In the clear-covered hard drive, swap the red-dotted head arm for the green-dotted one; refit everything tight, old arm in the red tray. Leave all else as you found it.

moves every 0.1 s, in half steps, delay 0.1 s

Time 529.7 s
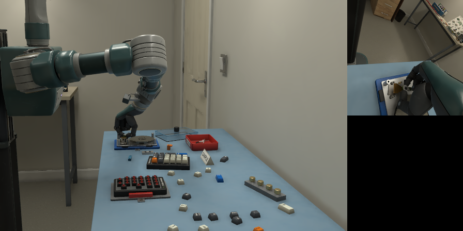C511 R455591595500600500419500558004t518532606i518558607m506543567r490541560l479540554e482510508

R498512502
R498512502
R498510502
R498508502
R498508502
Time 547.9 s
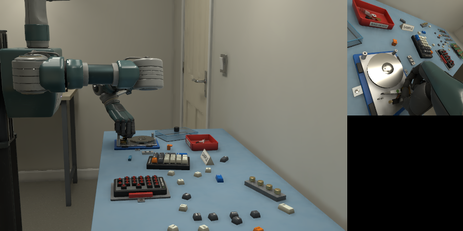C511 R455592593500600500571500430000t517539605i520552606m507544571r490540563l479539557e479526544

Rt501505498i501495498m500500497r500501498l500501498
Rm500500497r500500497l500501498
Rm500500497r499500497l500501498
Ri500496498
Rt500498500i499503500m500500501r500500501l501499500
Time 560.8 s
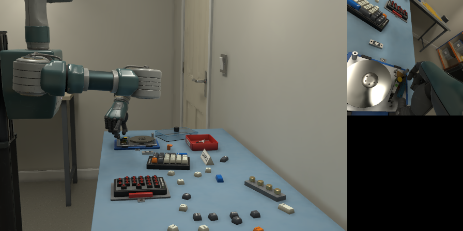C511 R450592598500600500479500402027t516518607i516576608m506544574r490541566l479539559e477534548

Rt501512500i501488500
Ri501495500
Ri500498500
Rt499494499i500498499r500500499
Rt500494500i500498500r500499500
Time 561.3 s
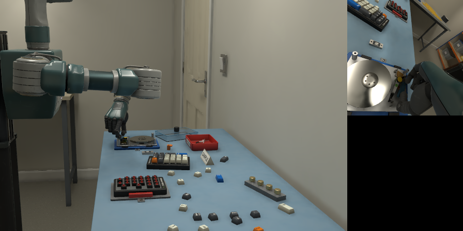C511 R450592598500600500479500402010t517530607i517566608m506544574r490541566l479539559e477534548

Rt500501500i500498500
Rt501503500
Rt500504500
Rt500500499i500498499
Rt500502499i501496499m500500499r500501498l500500499
R498502500t501500500i500499500m500500501r500501500l500500501
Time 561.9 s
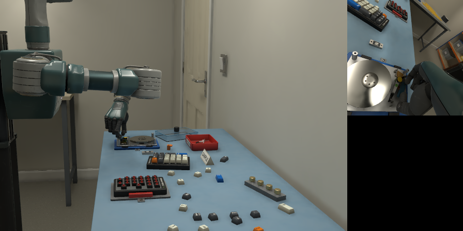C511 R450592598500600500479500402010t517528606i518563608m506543574r490540566l479539559e477534548

R498506500t500502500i500498500m500500499l500500499
R498510500t500501501i499502501m500500501r500500501l500500501
R498512500
R498512500
R498514502
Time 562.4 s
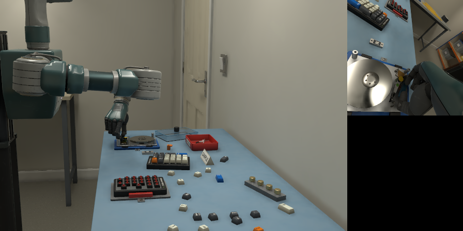C511 R450593598500600500479500402007t517530606i518562607m506543574r490540566l479539560e477535548

R498518500i499502501
R498500500i499503502
hold
hold
hold
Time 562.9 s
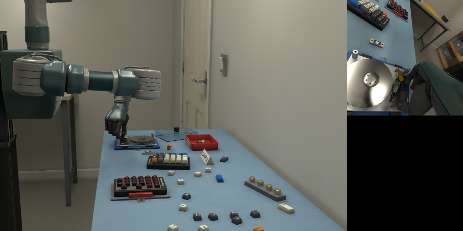C511 R450593598500600500479500402008t517531606i518564607m506543574r490540566l479539560e477534548

Ri499502502
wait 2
R498506500
R498512500
R498516500
R498520500
R498524500i499503503
R498530500
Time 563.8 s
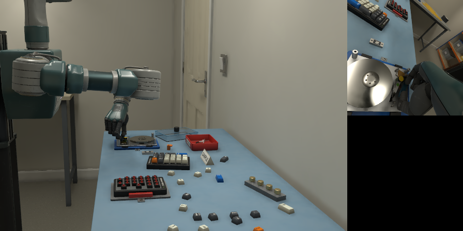C511 R450593598501600500479500402007t517531606i518563606m506543574r490540566l479539560e477535548

R500500500500500500500i499503504
Ri499503505
hold
R496504499
hold
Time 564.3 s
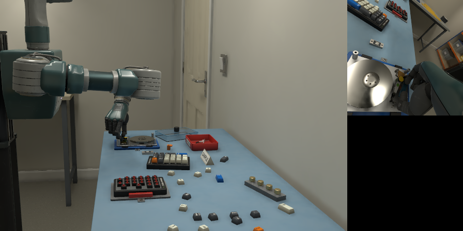C511 R450593598501600499479499402008t517530607i518564608m506543574r490540566l479539560e477534548

hold
R496506499502498502500
R496510499
R498514502502500500500
R498520502i499503502
R498524502
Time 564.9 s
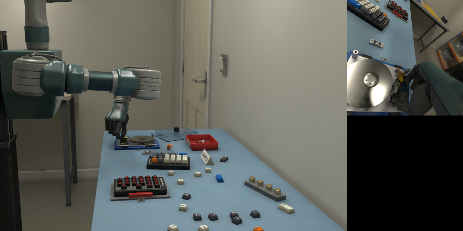C511 R450593598500600499480499402008t517531606i518563608m506543574r490540566l479539560e477534548

R498528502
R498532500
R498536500
R500540500t500500501i499501502l500500499
R500500502500500500500t501502501i500499501m500500497r500500498l500500498
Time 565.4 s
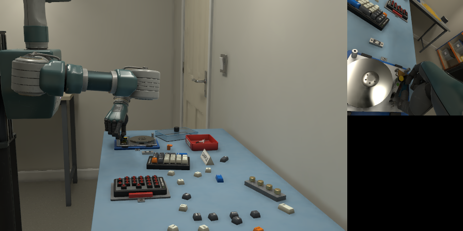C511 R450594598501600499479499402005t517533603i518563604m506543574r490540566l479539560e477535549

R502500502502500500500t501504501i500497501r500500497l501500497
Ri501496500m500500497
Rm500500497r500500497l501501497
R496502499i500497500m500500497r500500497
Rm500500497l500500498
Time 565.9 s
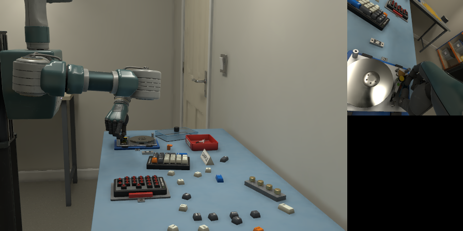C511 R450594598500600499479499402000t518537604i519559605m506543570r490540562l479540556e477535548

R498500500500500500500i500499501m500500497r500500497l500500498
Rt500499500i500500501m500500497l500500498
Rm500500497r500501497l500501498
Rm500500497l500501498
Rr499501498
Rm500501498r499501498
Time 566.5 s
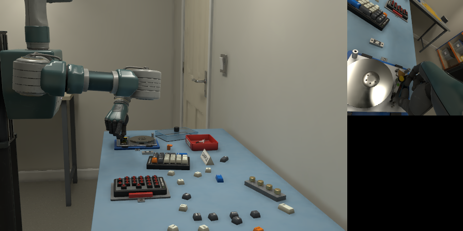C511 R450594598500600499479499402000t518536604i519558605m506543565r491541558l479541552e477535548

R498500500l500501499
Rm500501499r500501499
Rr500502499
Rt500499501i500501501r500501500
Rt500494503i499507502m500500503r500499502l500499501
Rt498485503i498515502m500498507r500499504l501498505
Rt498483503i497519502m500499507r500498508l501497506
Rt497484502i497517501m500500506r500499507l501498507
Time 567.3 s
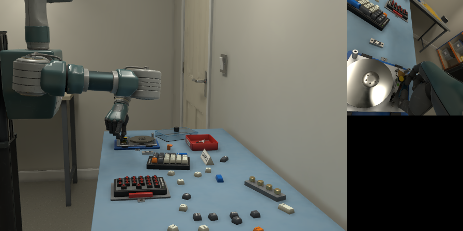C511 R450593598500600499479499402007t518531605i518563606m506544566r490542558l478541553e477534548

Rt497487501i498510500m500501506r500499505
Rt498489500i499506500m500500504l500500502
Rt500496500i499505501r500500502
Rt501501499r500500501
R498500498t502503499
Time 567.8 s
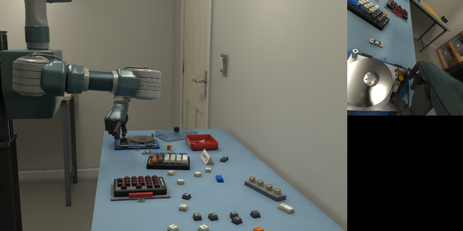C511 R450593598500600499479499402033t514513608i516579607m506544574r490540565l479539559e477534548

R498490498502500500500
R500468498i500501501
R503454497502492500500i500499500e505466497
R506460491500474500500i500497500e502450498
R514474483498452500500e503446495
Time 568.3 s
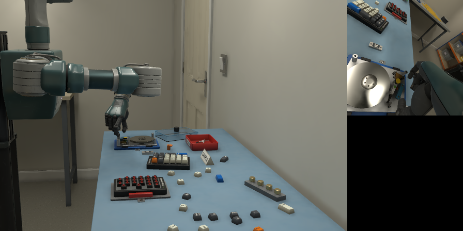C511 R450588597500600500481500402031t516516607i515581608m506543574r490540566l479539559e478531548

R527488469500434500500i500498500e507450479
R538498455500422500500e513462458
R546498448498416500500e514460444
R546496448498416500500e507424440
R544500448498416500500e503420429
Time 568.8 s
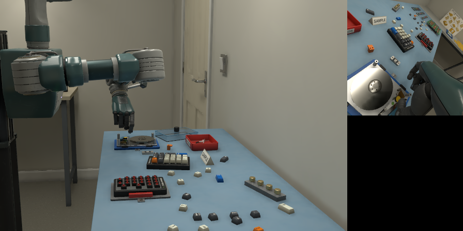C511 R460585587500600500549500413030t516516607i516579608m506543574r490540566l479539559e480513537

R543498450498416500500e503442411
R543500450500416502500e502464392
R543498450500416502500
R543498452500416500500
R538504457500420500500
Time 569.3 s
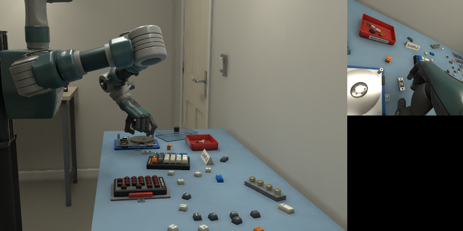C511 R473585573499600500596501474030t516516607i516579608m506543574r490540566l479539559e479502506

R525510469500432500500
R514520483500450498500
R507534495500474498500
R502540500500492500500
R500526502
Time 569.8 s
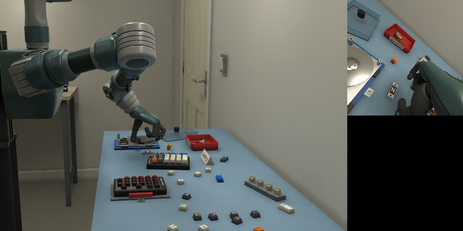C511 R479590567500600500598500519030t516516607i516579608m506543574r490540566l479539559e476506490

hold
hold
R496510507
R495522513
R497528514498500500500e510514522
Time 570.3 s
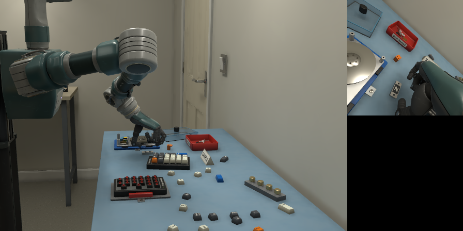C511 R479593567500600500598500519030t516516607i516579608m506543574r490540566l479539559e477507490

R498526508e508514518
R497520503e507514508
R496514501e503510503
R498508502
hold
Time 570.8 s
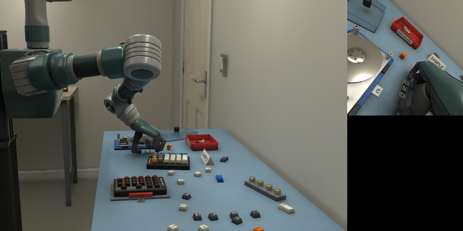C511 R479599569500600500598500519030t516516607i516579608m506543574r490540566l479539559e479511495

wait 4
R497498503
hold
hold
hold
Rt501505500i501495500
hold
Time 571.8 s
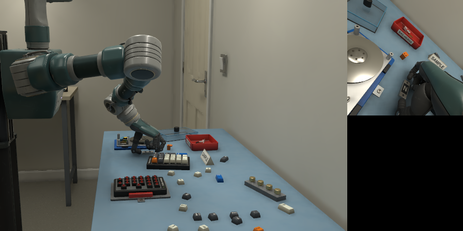C511 R479599569500600500598500519030t516516607i516578608m506543574r490540566l479539559e479511495

hold
Rt500503500i500495500
Ri500495500
Rt499498499i500499499
Rt500501499i501498499m500500499r500500499
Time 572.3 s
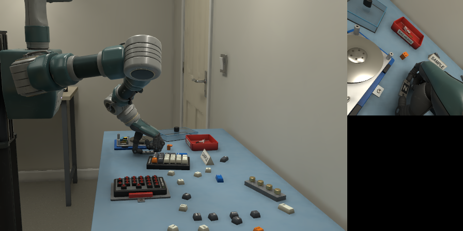C511 R479599569500600500598500519022t517520607i517572608m506543574r490540566l479539559e479511495

Rt500505499i501496498m500500497r500500497l501501498
Rt501507499i501494498
Rm500500497r500500497l501501497
Rt501508498i501492498m500500497r500500497
Rm500500497l500500498
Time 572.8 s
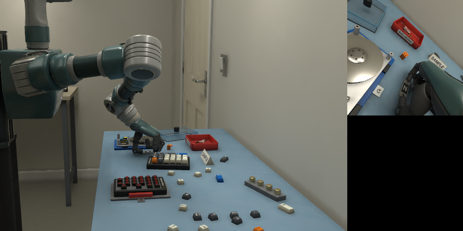C511 R479599569500600500598500519021t517521607i517571607m506544571r490540563l479540557e479511495

Rm500500497r500500497l500500498
Rm500500497l500500498
hold
Rm500500497r500501497l500501498
R498496502
R498492502
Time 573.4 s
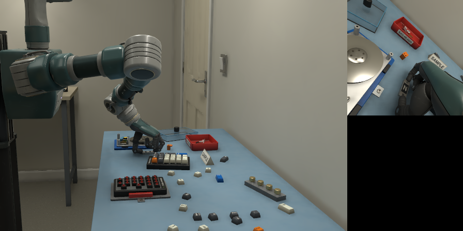C511 R479599569500600500598500519021t517521607i517571608m506544566r490540559l479540554e479511495

R498488502m500501498r500501498l500501498
R498476502
R498456502
R488442508500506500500r499502499
R474438519500516500500
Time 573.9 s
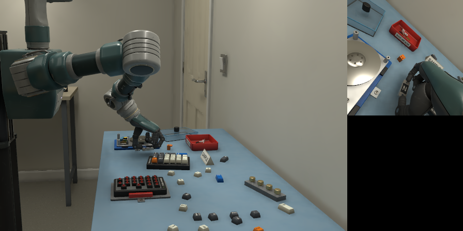C511 R478592569500600500598500519022t517521607i517571608m506545563r490542556l478542551e477505494

R451452537500524498500
R429478555498532500500
R417496564498534500500e516508648
R415502564498534500500e503516650
R428510550500530500500
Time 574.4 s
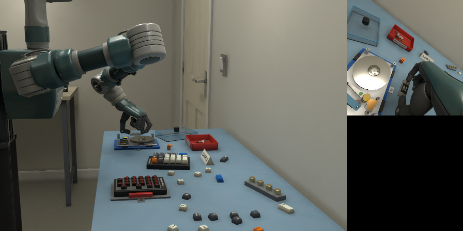C511 R464584580500600500600500496022t517521607i517571608m506545563r490543556l478542551e480503517

R453524531500520500500
R478526516500510500500
hold
hold
hold
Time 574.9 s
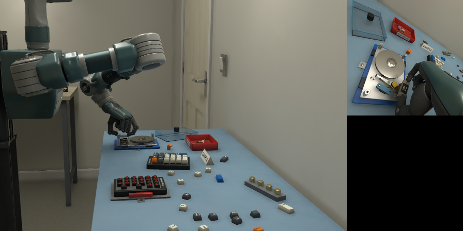C511 R453588588500600500598500480022t517521607i517571608m506545563r490543556l478542551e479509537

hold
R498502502
R500506500
R502510500
R502510500
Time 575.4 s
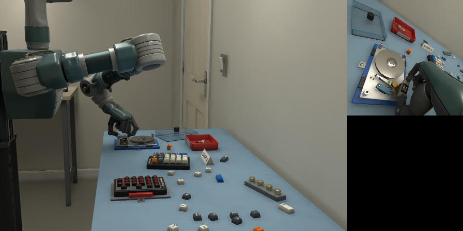C511 R454590587500600500598500480022t517521607i517571608m506545563r490543556l478542551e479509537

R500510502
R498510502
R498510502
R498510500
R498510500
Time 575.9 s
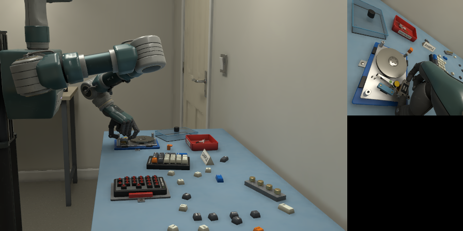C511 R454592588500600500598500480022t517521607i517571608m506545563r490543556l478542551e480510537

R498510502e502516498
R498510502e505522497
Re505518497
hold
hold
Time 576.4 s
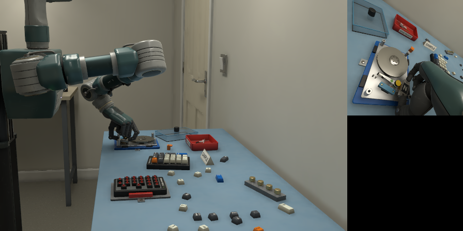C511 R454593588500600500598500480022t517521606i517572608m506545563r490543556l478542551e480514537

hold
R498500502
hold
hold
hold
R498500502
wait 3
Rt501505499i501494498
Rt500502499i500498499
Rt500499500i500501500
Rt500498500
Rt500497500i500502500
Rt499497500i500503500
Rt499496501i499505500
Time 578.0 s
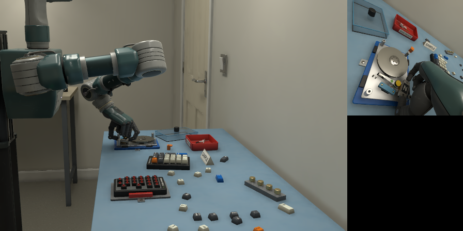C511 R454593588500600500598500480025t517519606i517574608m506545563r490543556l478542551e480514537

Rm500499502r500499502l500499501
Rt500499500m500499506r500498504l500499504
Rm500498507r501496505l500499503
R498498500m500499507r500498506l501499505
R500492500i500500499m500500505r500499504
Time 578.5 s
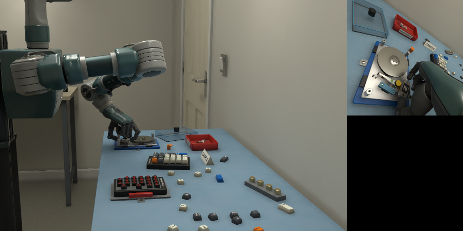C511 R454593588500600500598500480028t516517607i516578608m506543570r490540561l478540554e480514537

R500486498m500501504l500500503
R500490498r500500502l500500502
Rr500500502
Rr500500502
Rr500500502l501500501
Rt500503500i500497501l501499502
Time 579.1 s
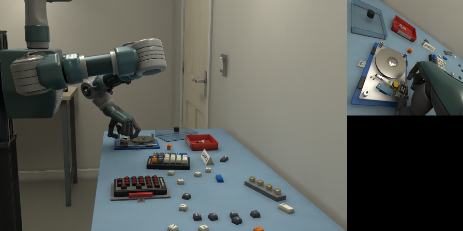C511 R454591587500600500598500480029t516517607i516578607m506544574r490540566l479540558e480512536

Rt501508500i501492501
Rt501512500i501488501
Rt500505500i500499499
Rt500501499i501499498m500500499r500500499l500500499
Rt500497500i501496500m500500501r500501500l500500499
Rt500501500i500495501l500501500
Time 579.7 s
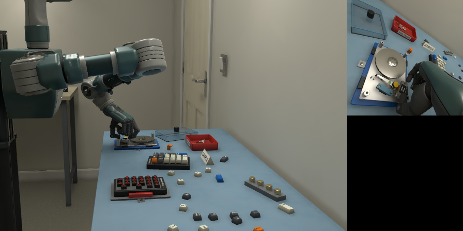C511 R454591587500600500598500480017t517525606i517571607m506544574r490540566l479539559e480512536

Rt500503500i500496501m500500501l500500501
Rt500504500i500498500
Rt500503500r500499500
Rt500500499i500497499m500500499l500500499
Rt501500500i500499500m499500500
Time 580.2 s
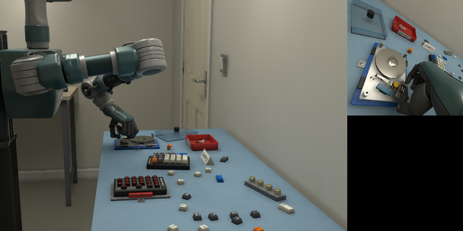C511 R454591587500600500598500480011t517528607i517565608m506543575r490540566l479539560e480512536

Ri500498499
R498504502t501503499i501497498m500500499r500501498l501500499
R498508502t500501500i500500499m501500500r500501500l501500500
R498512502i500501501
R498512500m500500501r500500501l500500501
R498514500
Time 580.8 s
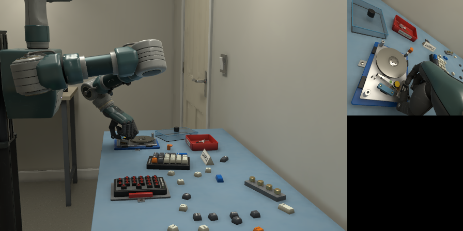C511 R454592588500600500598500480008t518530605i518563606m507543574r490541566l479539559e480513536

R498520500i499502502
R500500502500500500500
Rt500499502i499503503
R498502500t500499502
Rt500500501
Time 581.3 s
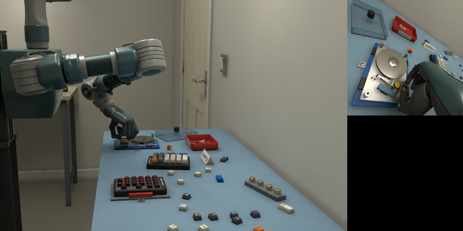C511 R454592588501600500598499480009t518529606i518564607m506543574r490540566l479539560e480513536

hold
Ri499502502
R496504499
R496508499
R496514499i499502502
R496518499t499499501
R496522499
R497526497t499498502i499502503
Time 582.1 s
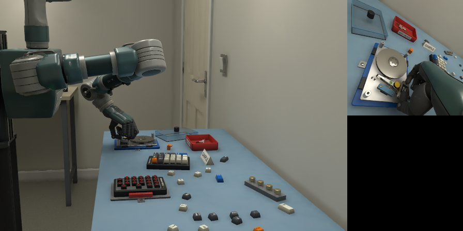C511 R454592588501600501598499480009t518530605i518565607m506543574r490540566l479539560e480513536

R497532497t500498502
R498500500
hold
Ri499502503
R496504499500500500500
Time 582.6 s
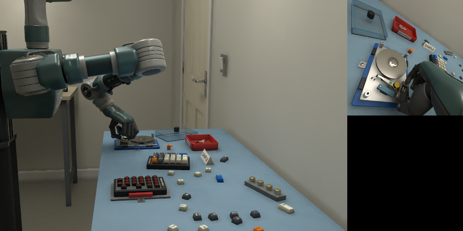C511 R455592588501600500598499480010t517529607i517565608m506543574r490540566l479539560e480513536

hold
Rt500501500
R494506499498500502500
R494512499
R494516499
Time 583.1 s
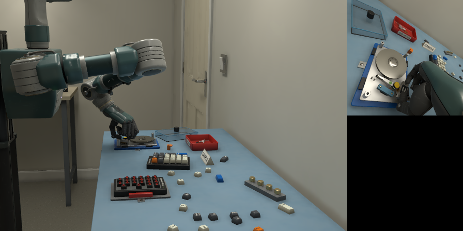C511 R454592588501600500598499480010t517529607i517565608m506543574r490540566l479539560e480513536

R496520499
R496524499
R496528499i499501503
R496532499t500500501i500501502
R496536499t500502501i500498501m500500499r500500499l500500499e504532501
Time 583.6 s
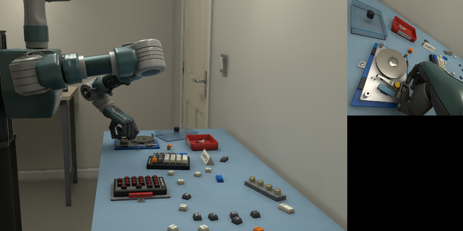C511 R454593588502600501598498479009t517530605i518565606m506543574r490540566l479539560e480513536

R494540499t501504500i501496500m500500497r500500497l500500497e504538501
R494544499t501504501i500495500l501500497e503536503
R502500502500500500500i500496502m500500497r500500497e500496500
Rm500500497r500500497l501501497
Rt501501502i500498502m500500497
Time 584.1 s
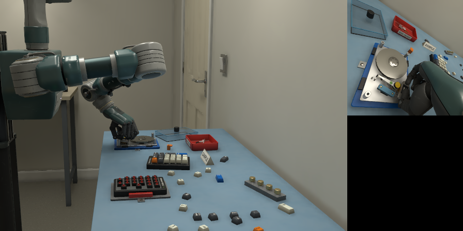C511 R455592588502600502598498479002t518535603i518561605m506543571r490540563l479539557e481515536

Ri500498501m500500497r500500497
Rm500500497r500500497l500500498
Rm500500497l500500498
R498500502500500500500t500499501i500500501m500500497r500501497l500500498
Rm500500497l500501498
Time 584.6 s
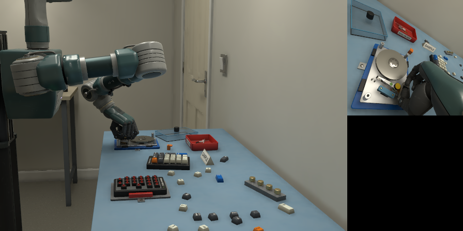C511 R455593588502600502598498479000t518536604i519559605m506543566r490540559l479540553e481515536

Rm500501498
Rm500501498r499501499
R498500502m500501499l500501499
Rm500501499r499501499
Rr500501499
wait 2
Rt500498501i500502501m500500502r500500501l500500501
Rt499494503i499505502m500499505r500500503l500499503
Rt499491502i498507502m500498510r500498508l501498507
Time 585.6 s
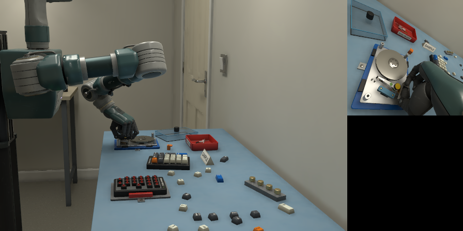C511 R455593588502600502598498479001t518536604i519559605m506545563r490542556l478542551e481515536

Rt499491502i498507502m500499509r500499506l501498504
Rt500492502i499506502l500499502
Rt500493503i499505502r500500502l500500502
Ri499505502m500500501r500500502
R494500499m500500501r500500502
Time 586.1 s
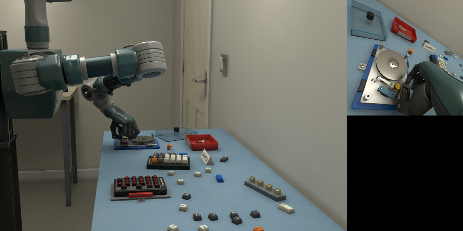C511 R455592588502600502598498479012t517528605i517568608m506544573r490541564l478540557e481514536

R494488499t500495503i500499500r500500502l500500502
R494472499
R496456501498500500500t500499501r500499501e495460495
R496450501t500502499e489440496
R496464501t500503499e489450496
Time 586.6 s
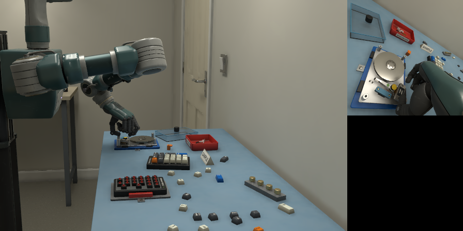C511 R455587588502600501598499479017t517523608i517568608m506544574r490541566l478540559e480510535

R498484502l501499500e495478497
hold
hold
R498500500
hold
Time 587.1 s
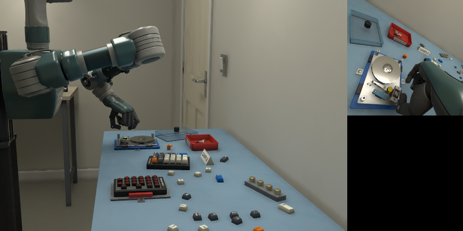C511 R455582588502600501598499479014t517526607i517568608m506544574r490540566l479539559e479504535

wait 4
Rt501497505i499505507
Rt501485515i498518516
Rt500471517i498531515
Rt500466511i500531508
Rt497475502
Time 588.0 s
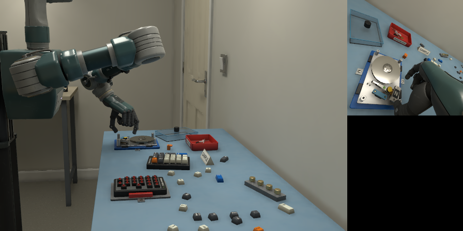C511 R455582588502600501598499479047t518506623i515592625m506544574r490540566l479539559e479504535

Ri501508499
hold
hold
R498500500
R502500500500504500500t500509501i499496501
R513496499500518500500t500515502i499491502
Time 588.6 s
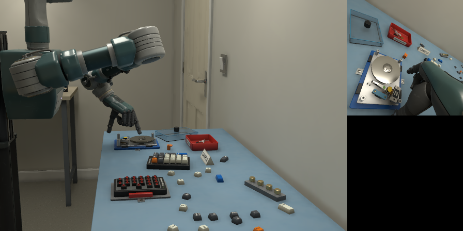C511 R455582588502600501598499478070t515489623i516605624m506544574r490540566l479539559e479504534

R529494498502536500500t500516501i500489501e499492494
R550494496502556500500t500513500i500487500e495478495
R565496493500572500500t500512500i500489500e499488496
R571498493500580500500t500513500i500488500e501500494
R573500493502582500500t500515500i500487500e498492500
